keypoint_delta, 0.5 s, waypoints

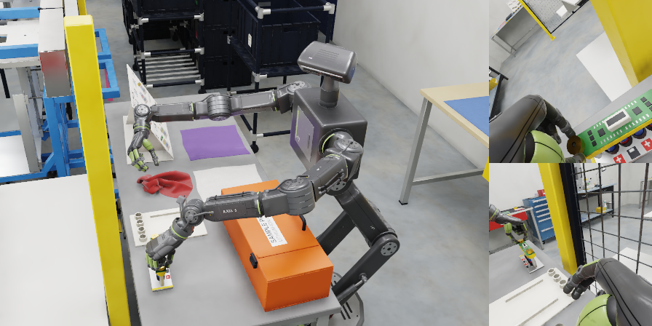R -309 1115 1652, 54 66 -52, -61 -12 -78, 40, tips 15 19 125, 24 74 125, 7 74 125, -10 40 66, -22 39 59. L -214 1164 1187, 0 100 0, 96 0 29, 11, tips 16 -28 124, 16 -64 125, 6 -44 75, -10 -41 67, -21 -40 60. Base. Camera 1257, 2 55 83, 100 -3 0

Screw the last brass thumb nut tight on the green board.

R500500500503501503497500496t500500500m500500500r500500500l500500499 L500500500490500497510500503t493488498i507510498m500500499r500500499l500500500 B500500500
